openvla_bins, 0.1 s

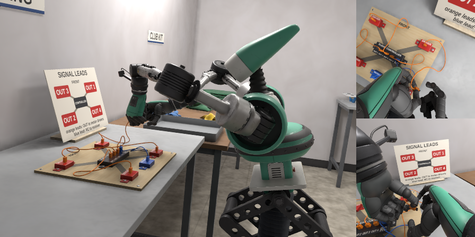R -145 14 1460, -57 74 -34, -74 -29 61, 37, tips 15 11 114, 15 83 114, 6 44 74, -10 40 65, -22 40 59. L -143 12 1458, 35 60 73, 54 -76 37, 0, tips 18 -36 106, 19 -55 108, 7 -45 62, -10 -43 56, -22 -42 51. Base. Camera 419, 8 -98 -19

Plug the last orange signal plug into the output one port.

135 125 135 128 128 128 100 128 128 128 128 128 128 128 128 128 128 128 128 128 128 128 127 128 127 128 128 128 1 128 128 128 128 128 128 128 128 128 128 128 128 128 128 128 128 128 128
